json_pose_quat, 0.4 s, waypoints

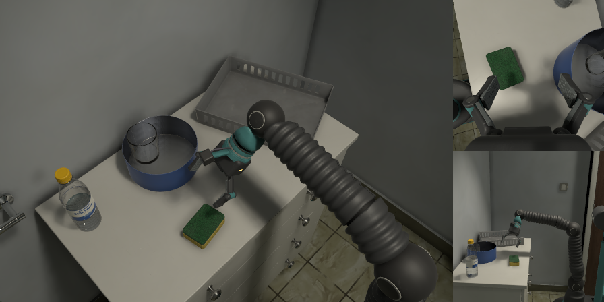R 548 90 908, 25 56 -79, 97 -18 18, 96. Camera 157 412 1720, 42 -43 -80, -71 -71 0
{"arm": {"position": [0.548, 0.090, 0.908], "rotation": [0.132, -0.710, -0.626, -0.294], "gripper": 0.096}}

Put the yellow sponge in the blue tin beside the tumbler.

{"arm": {"position": [0.501, 0.095, 0.894], "rotation": [0.146, -0.619, -0.722, -0.271]}}
